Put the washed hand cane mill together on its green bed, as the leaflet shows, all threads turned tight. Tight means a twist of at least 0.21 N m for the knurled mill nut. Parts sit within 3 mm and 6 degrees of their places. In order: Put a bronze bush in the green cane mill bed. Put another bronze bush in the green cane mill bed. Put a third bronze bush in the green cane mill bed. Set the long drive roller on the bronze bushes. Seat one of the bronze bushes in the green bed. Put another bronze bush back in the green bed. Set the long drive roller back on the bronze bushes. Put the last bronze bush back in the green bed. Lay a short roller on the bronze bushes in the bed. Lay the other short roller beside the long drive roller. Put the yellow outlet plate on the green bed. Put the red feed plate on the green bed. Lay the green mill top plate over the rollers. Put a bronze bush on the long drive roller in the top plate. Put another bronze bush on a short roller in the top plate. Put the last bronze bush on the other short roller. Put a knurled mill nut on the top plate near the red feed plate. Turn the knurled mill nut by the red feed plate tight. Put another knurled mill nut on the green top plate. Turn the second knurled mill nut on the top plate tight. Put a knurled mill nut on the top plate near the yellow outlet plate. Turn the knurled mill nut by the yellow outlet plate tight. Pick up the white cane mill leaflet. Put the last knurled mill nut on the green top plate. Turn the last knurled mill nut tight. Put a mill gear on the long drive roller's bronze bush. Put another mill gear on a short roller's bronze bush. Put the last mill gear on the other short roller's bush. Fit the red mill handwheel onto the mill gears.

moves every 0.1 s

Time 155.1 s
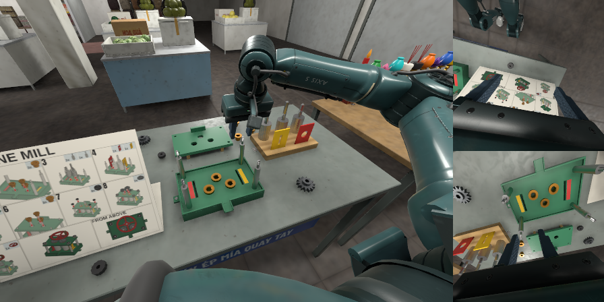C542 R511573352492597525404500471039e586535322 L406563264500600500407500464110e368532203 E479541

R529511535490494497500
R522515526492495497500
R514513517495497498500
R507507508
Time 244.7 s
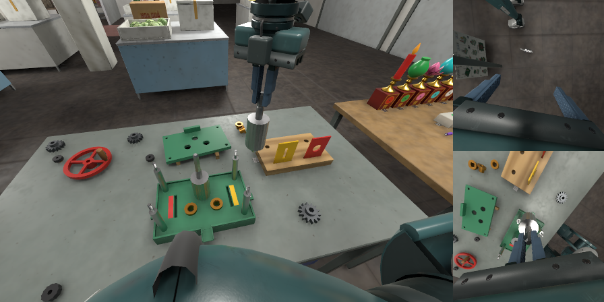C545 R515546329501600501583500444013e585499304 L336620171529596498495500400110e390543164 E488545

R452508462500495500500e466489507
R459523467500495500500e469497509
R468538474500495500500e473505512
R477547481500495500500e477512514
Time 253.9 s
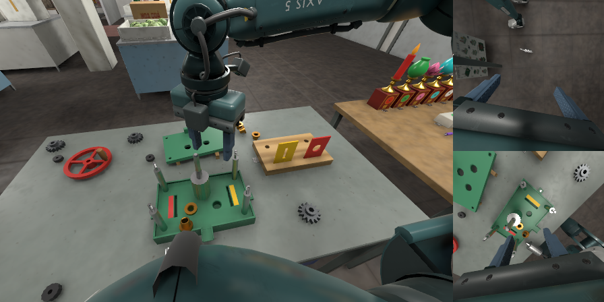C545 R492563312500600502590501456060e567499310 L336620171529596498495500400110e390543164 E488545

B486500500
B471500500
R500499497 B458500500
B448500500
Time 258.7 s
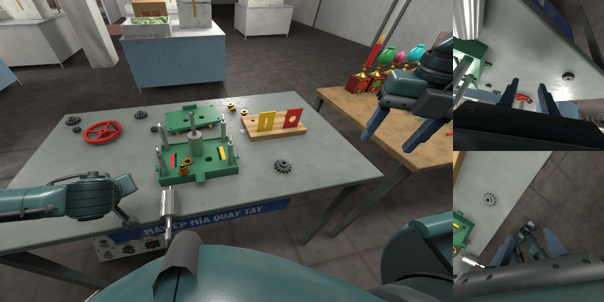C545 R579559313500600500590500456060e629534266 L426606317463575555418502443040e376544260 E488545

L558490526508508505500e540506554
L559490526508509505500e545506549
L558491525508509505500e549506543
L556491524507508505500e547504536
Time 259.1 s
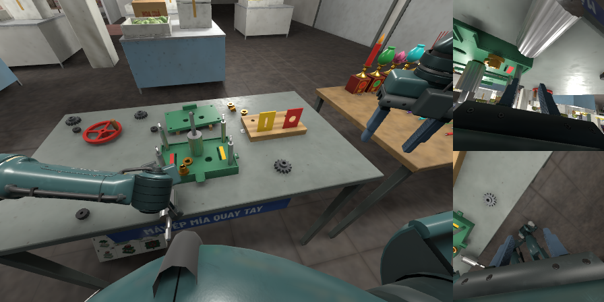C545 R579559313500600500590500456060e629534267 L451602328465565568411501454040e395546282 E488545

L552491522506507504500e545502529
L539494517505506503500e534501519
L525496511504504502500e522500511
L512498505
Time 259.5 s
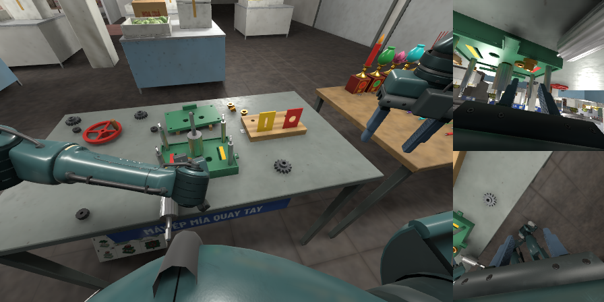C545 R579559313500600500590500456060e629534267 L465599335467559574409500460040e411547291 E488545

hold
L500500500
hold
L500501501
L500504506
L501508512
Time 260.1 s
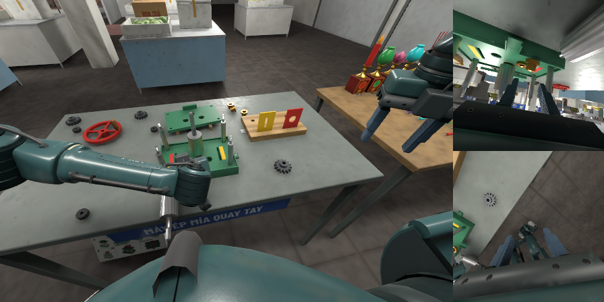C545 R579559313500600500590500456060e629534267 L466600336468559574408500460040e412547292 E488545

L502512517500501500500
L502514519
L500513516
L499511512
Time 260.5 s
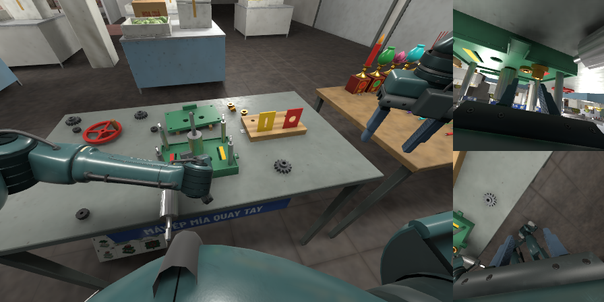C545 R579559313500600500590500456060e629534266 L467605343468559575408500461040e414550292 E488545

L498510508
L498509506
hold
hold
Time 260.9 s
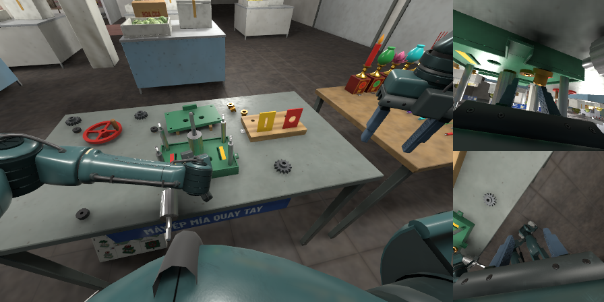C545 R579559313500600500590500456060e629534267 L466608347468558575408500461040e414551292 E488545

L500504499499500500460
hold
hold
hold
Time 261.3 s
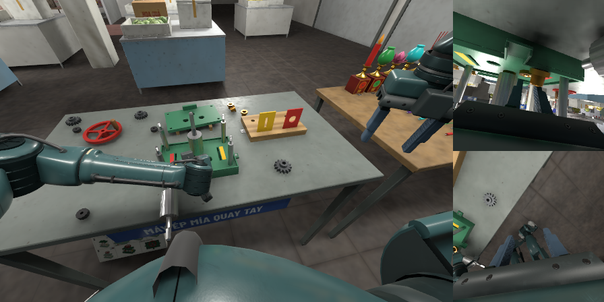C545 R579559313500600500590500456060e629534267 L466609347468558575408500460023e414552292 E488545

hold
hold
hold
hold
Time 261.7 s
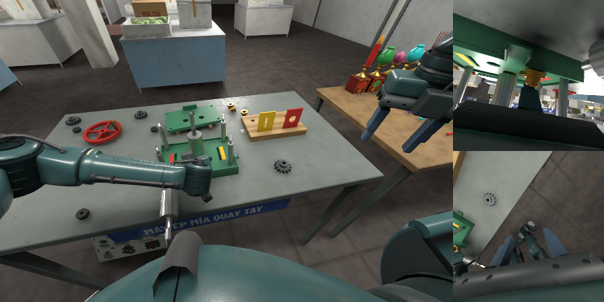C545 R579559313500600500590500456060e629534267 L466609346468558575408500461000e414552292 E488545

L501495497500500500513e500494501
L502489494500500500540
L504486492
L504488491
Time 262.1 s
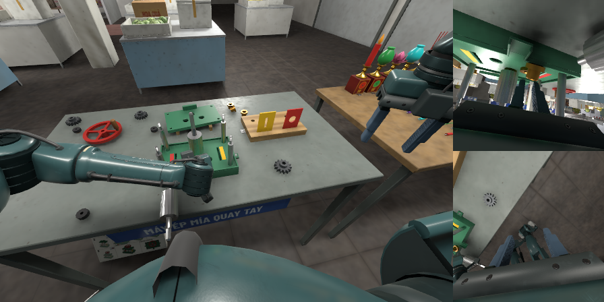C545 R579559313500600500590500456060e629534267 L467605344468558575408500461020e414550292 E488545

L503493494
hold
hold
hold
hold
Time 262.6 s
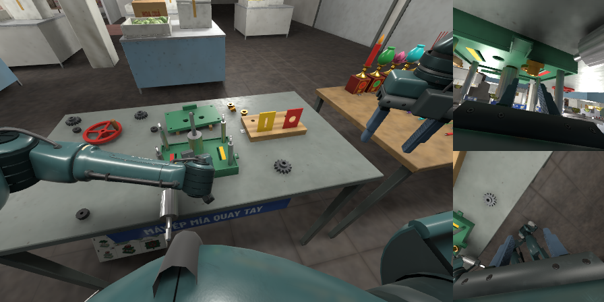C545 R579559313500600500590500456060e629534266 L468604342468558575408500461040e414549293 E488545

L500505497
L500509494
L499512496
L498512501
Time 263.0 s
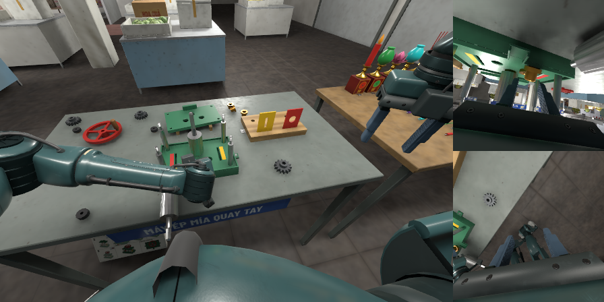C545 R579559313500600500590500456060e629534266 L468607341468558575408500461040e415551292 E488545

L498511504
L498509504e500501500
L499505503
hold
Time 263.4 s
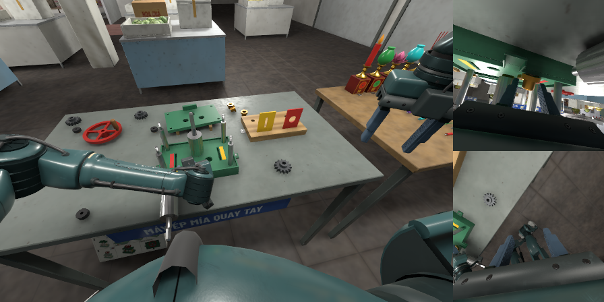C545 R579559313500600500590500456060e629534266 L467610342468558575408500461040e415552292 E488545

hold
L500500500500500500460
hold
hold
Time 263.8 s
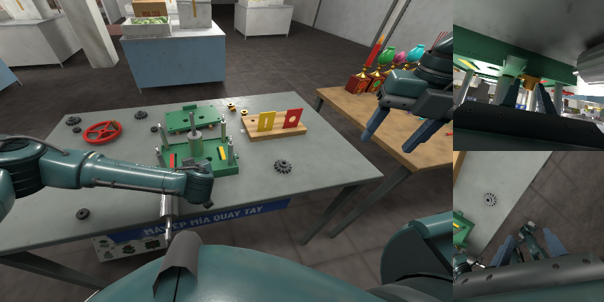C545 R579559313500600500590500456060e629534266 L467611343468558575408500460029e415552292 E488545

hold
hold
hold
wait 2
L500492498499499499500
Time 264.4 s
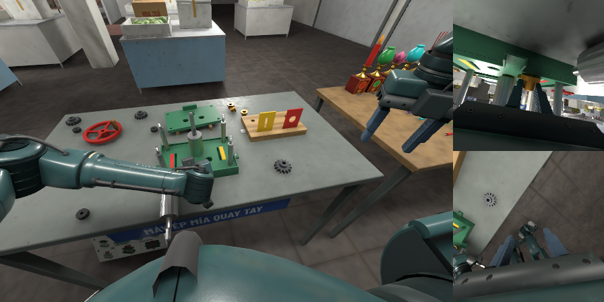C545 R579559313500600500590500456060e629534266 L467610343468558575408500460023e415552292 E488545

L498482495497498498500
L493475486491492494500
L487472475484485489500e484485495
L484471470480482486500
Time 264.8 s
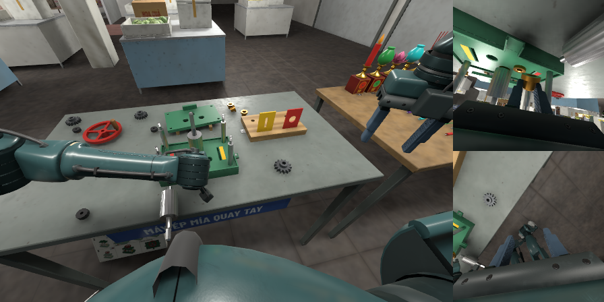C545 R579559313500600499590500456060e629534266 L464601336466571562413502450023e410548291 E488545

L482472470479481485500e477482490
L477477475480481484500e473481486
L473481481481481482500e468490480
L467489490482480480500e464501474
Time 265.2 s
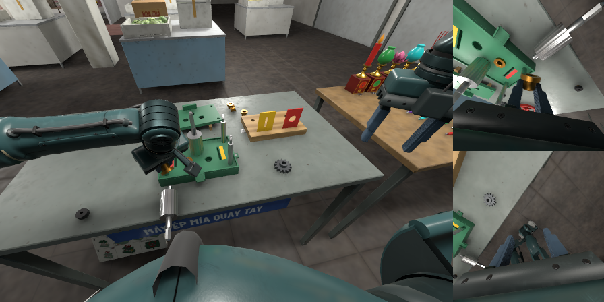C545 R579559313500600500590500456060e629534266 L455591325474592529431503428023e398542285 E488545

L462496497483481479500e465506471
L460501502485482479500e468509470
L461503506487481478500e473510471
L464508510489481477500e478511473
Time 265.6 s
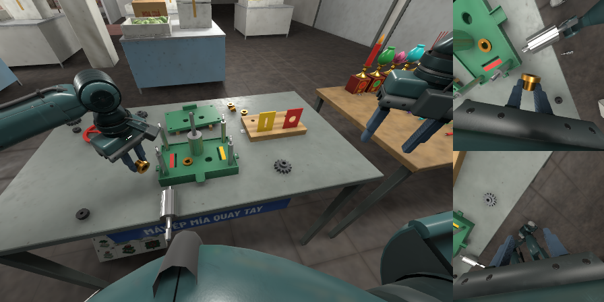C545 R579559313500600500590500456060e629534266 L438590326502600503455504411023e384545272 E488545

L469514514491482476500e485515479
L475521518493482475500e491523483
L480527521495482475500
L484531524497482475500
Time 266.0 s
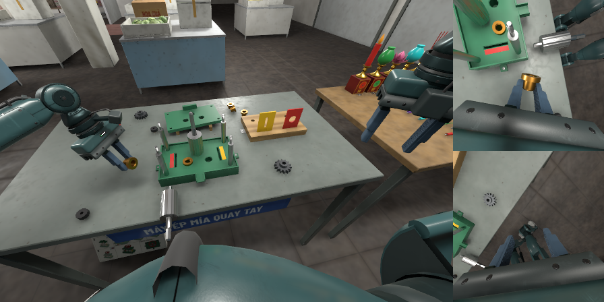C545 R579559313500600500590500456060e629534266 L427598333539592497482505402023e380554264 E488545

L486533526499481474500
L487534527499482474500
L488532526499483476500
R500500500 L490527522499485480500
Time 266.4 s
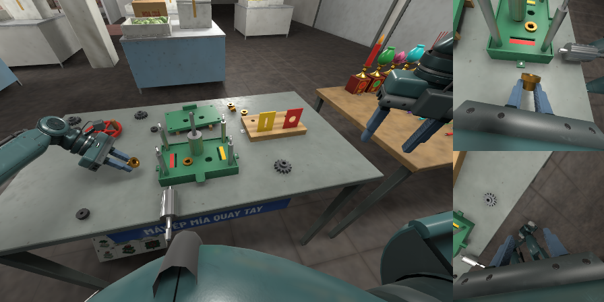C545 R579559313500600500590500456060e629534266 L420613345570571510511503401023e385566265 E488545

L492521517500488484500
L496514510500493491500
L499511504500497496500
L500509501
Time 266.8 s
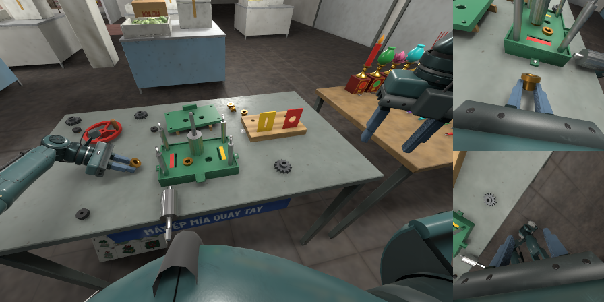C545 R579559313500600500590500456060e629534266 L418620350579559519524500403023e390571268 E488545

L500508500
L501504500
L500502500500500500513
L500500500
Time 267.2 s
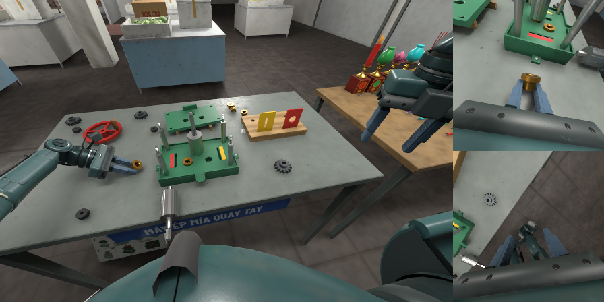C545 R579559313500600500590500456060e629534266 L418622350579558519524500403023e391572268 E488545

hold
hold
hold
hold
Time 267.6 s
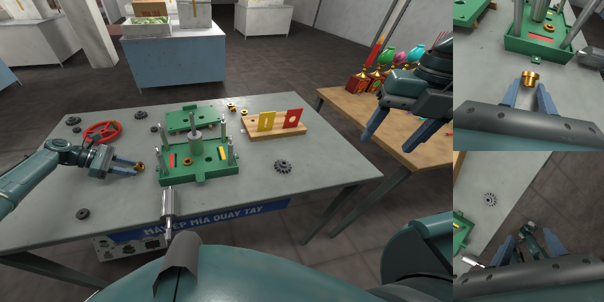C545 R579559313500600500590500456060e629534267 L418622350579558520524500403036e391572268 E488545

L494492499
L489483497500502501503
L490479492501510502500
L496480487502519503503
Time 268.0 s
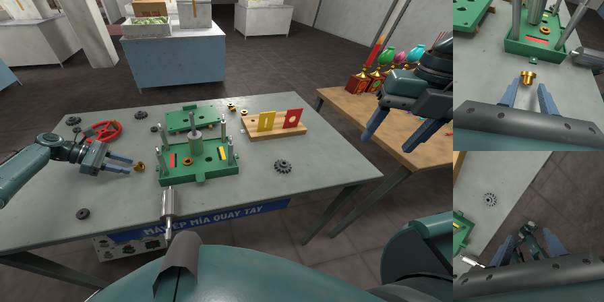C545 R579559313500600500590500456060e629534267 L414616348579559515518501402039e390569269 E488545

L500481484502526505500
L502483482502531506504
L503483481503532506500
L503484482503532506503
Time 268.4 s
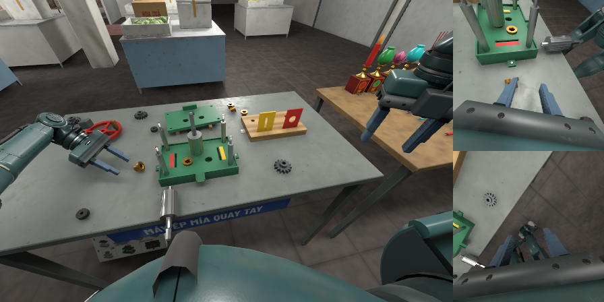C545 R579559313500600500590500456060e629534267 L415609342575565488481505402046e395562278 E488545

L501484482503532507500
L501484483503532507503e507483511
L500484484503532506500e505482509
L500484485503532506503e501477505
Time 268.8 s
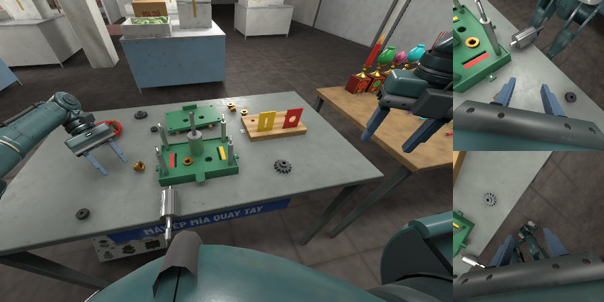C545 R579559313500600500590500456060e629534267 L416602333552574457432505427052e398554283 E488545

L501486486503532506500e499474503
L503488488504532505500e499476503
L506490493504531503500e504479505
L508493498505531503500e507480506
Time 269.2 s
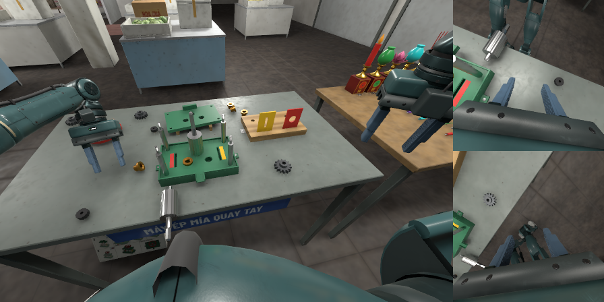C545 R579559313500600500590500456060e629534267 L417597328522580445406502466055e398544285 E488545

L512497503506532502500e511478509
L513500506506532500500e515478510
L512502510506532499500e515484509
L510504513506532498500e513492507
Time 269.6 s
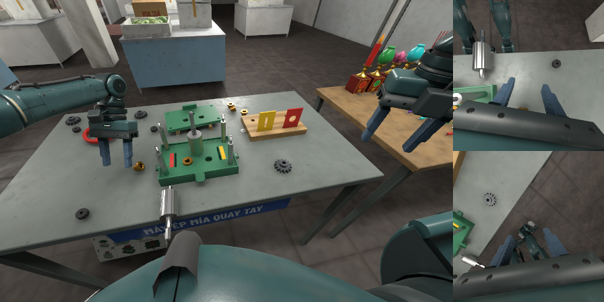C545 R579558313500600499590500456060e629534267 L422596331494586449401501514055e404535288 E488545

L507507516506532497500e511495505
L505509519506531496500
L503510521505532495500
L501510521505531495500
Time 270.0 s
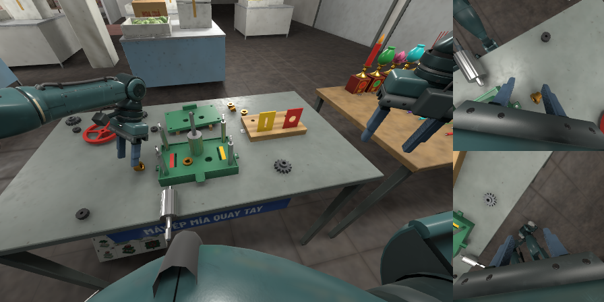C545 R579559313500600500590500456060e629534267 L424600338477590464419503558055e408535291 E488545

L501511522505532495500
L502511523505532495500
L502511522504531495500
L502509520504528495500
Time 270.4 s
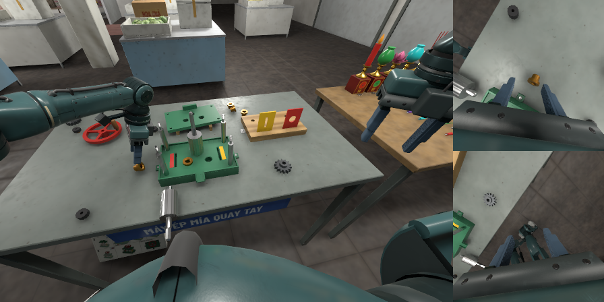C545 R579559313500600500590500456060e629534267 L425604348471594483454502589055e410537291 E488545

L502507515503521496500
L501505509502514498500
L500503505502507499500
hold
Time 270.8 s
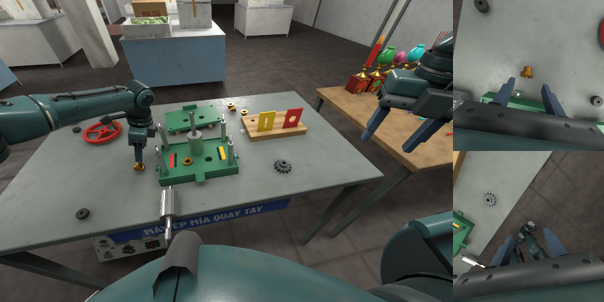C545 R579559313500600500590500456060e629534267 L426607353472596493476500597055e409538291 E488545

hold
hold
L500508498499500501500
L499518497499501502500
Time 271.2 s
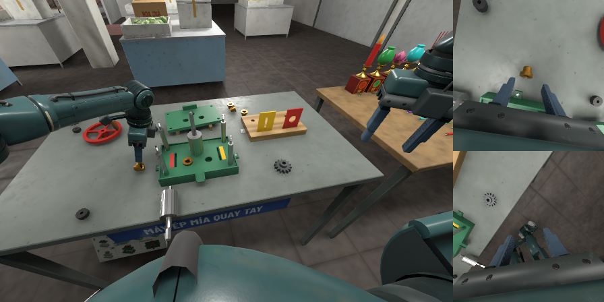C545 R579559313500600500590500456060e629534267 L426608353472596493476500597055e409538291 E488545

L498525497499501502500
L497527497499501502500
L497523497
L498516498
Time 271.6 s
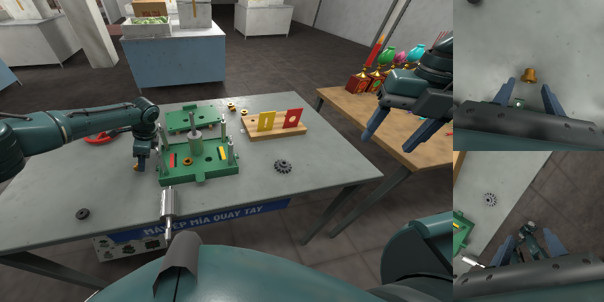C545 R579559313500600500590500456060e629534267 L425618351469595492478501598055e410544291 E488545

L499508499
L499503500
hold
L500500500500500500477
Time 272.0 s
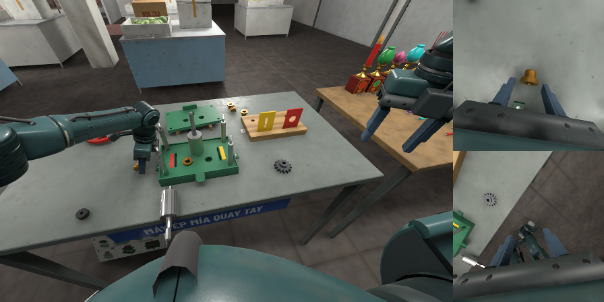C545 R579559313500600500590500456060e629534267 L424621351469595492478501598055e410545291 E488545

hold
hold
hold
hold
hold
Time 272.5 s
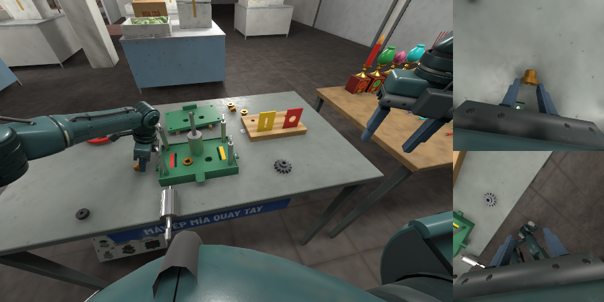C545 R579559313500600500590500456060e629534267 L424621351469595492478501597035e410545291 E488545

L500489499e498490500
L501478495501498498500
L504471479504491493500
L508469461507485487500
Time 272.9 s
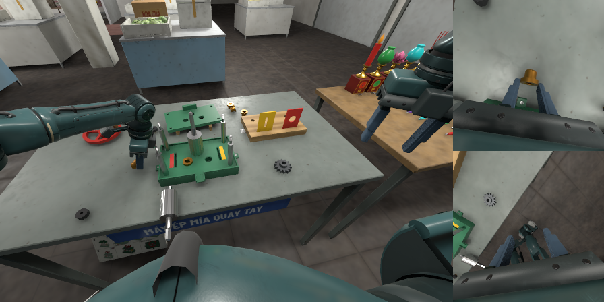C545 R579559313500600500590500456060e629534266 L425615349471596493475500597035e404540288 E488545

L509466450508482484500
L512465447509480483500e447484451
L518465449510478482500e455487450
L526468454511477481500e464494453
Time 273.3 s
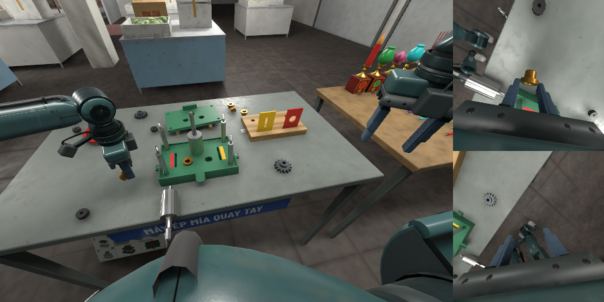C545 R579559313500600499590500456060e629534267 L430598326498600504446496584035e382533269 E488545

L541475467513476481500e478498468
L555484482515476483500e492500489
L562493499516477485500e508503513
L564499514517478487500e519505530
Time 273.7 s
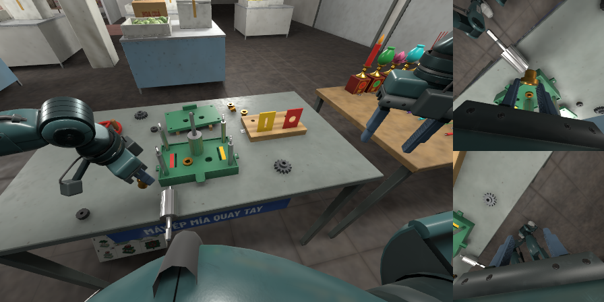C545 R579559313500600500590500456060e629534267 L451591317517594529420497559035e378533263 E488545

L557504531519478489500
L547508545520478491500
L539510555520479492500
L532511558520480493500
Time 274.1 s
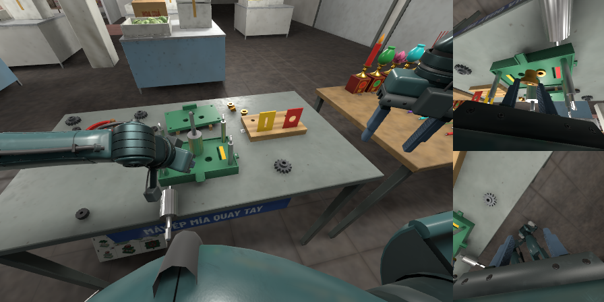C545 R579558313500600500590500456060e629534267 L473593335515579559405496530035e393540281 E488545

L527511559519480494500
L523511553517482495500e546525524
L515513535512488497500
L506514516506495499500
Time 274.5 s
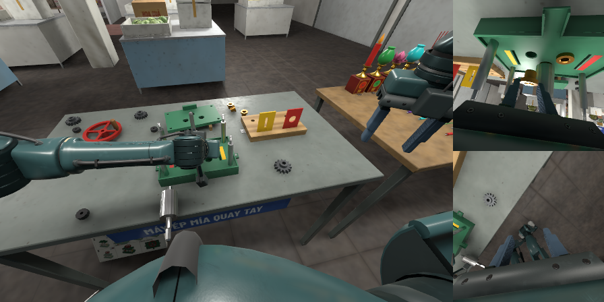C545 R579559313500600500590500456060e629534266 L483599355504563578400500505035e410551290 E488545

L500510506
L500504502501499501500
hold
L500500500500500500500
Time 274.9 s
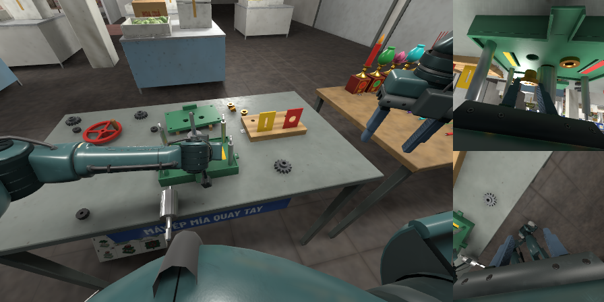C545 R579559313500600500590500456060e629534267 L483601357502561579400499503035e412553291 E488545

hold
hold
L500508498498500500500
L501515497497500500500
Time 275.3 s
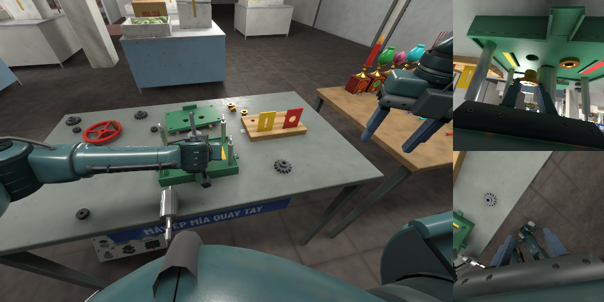C545 R579559313500600500590500456060e629534267 L483602357502561579400499503035e412554291 E488545

L502516497497500500500
L501512498
L500507499
hold
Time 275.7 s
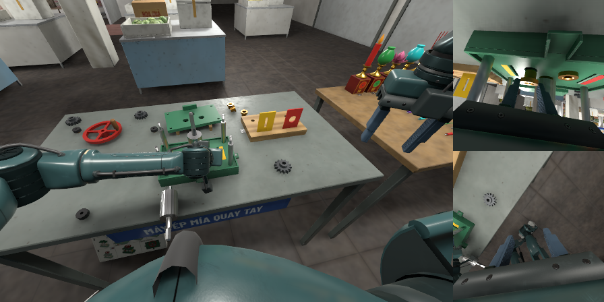C545 R579559313500600500590500456060e629534267 L483608356502564577400500503035e413557290 E488545

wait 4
L500499500
L500499501
hold
hold
hold
L500501499
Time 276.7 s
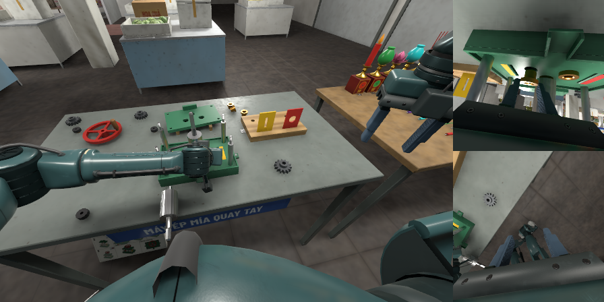C545 R579559313500600500590500456060e629534267 L483608356502564577400500503035e413557290 E488545

L500503499
L500506499
L500506500499500499500e500500500
L501506500
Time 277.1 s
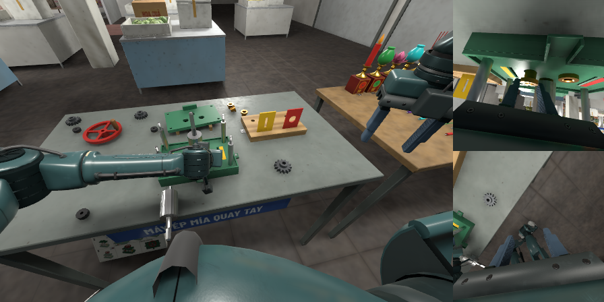C545 R579559313500600500590500456060e629534267 L483609356503564577400500503035e413557290 E488545

L501508499
L500500500500500500500
hold
L500499500499500500500
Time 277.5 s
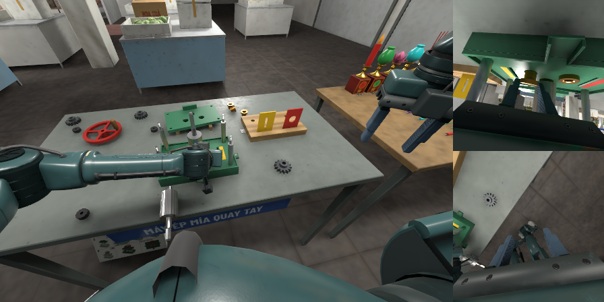C545 R579559313500600500590500456060e629534266 L483610356503564577400501503035e413557290 E488545

L500499500
hold
hold
L500497500500500500490
L500494500500500500490
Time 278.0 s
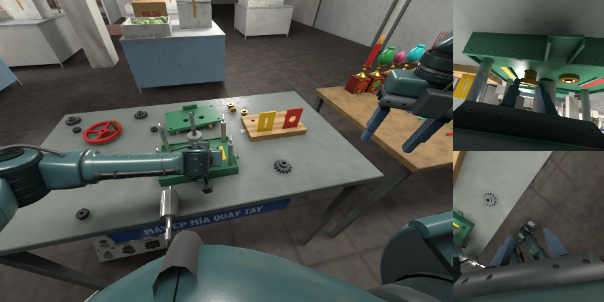C545 R579559313500600500590500456060e629534267 L483609356503565576400501503034e413557290 E488545

L500493500500500500490
L500494500
hold
hold
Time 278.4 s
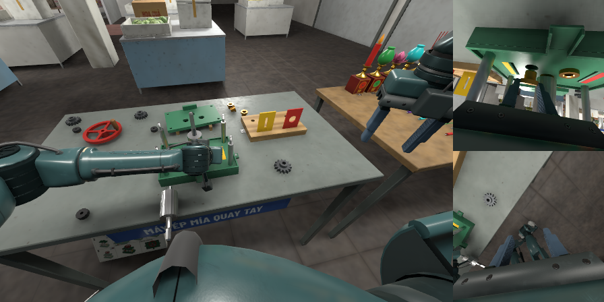C545 R579559313500600500590500456060e629534267 L484607356503565576400501503034e413556291 E488545

hold
hold
hold
L500500499
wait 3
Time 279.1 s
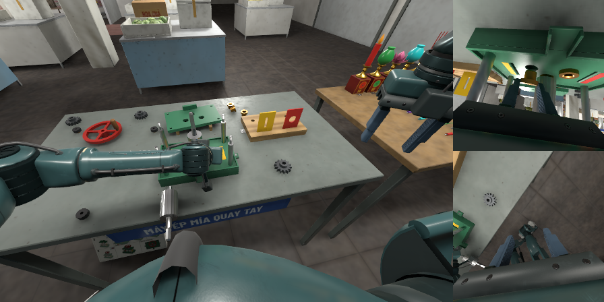C545 R579559313500600500590500456060e629534267 L484607356503565576400501503034e412556290 E488545

L500496499503500500500
L500492497507500500500
L501490494514500500500
L501491493518500500500e499509497
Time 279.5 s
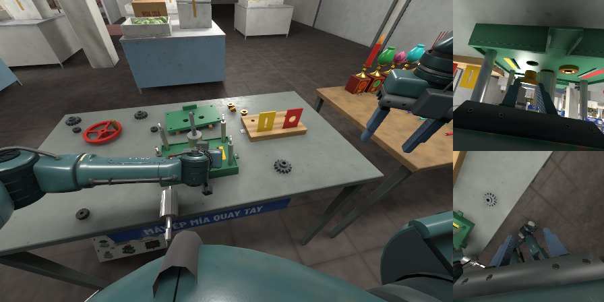C545 R579559313500600500590500456060e629534267 L484604354503553585400500503034e411557290 E488545

L502499494513500500500
L501507497506500500500
L501507499
hold
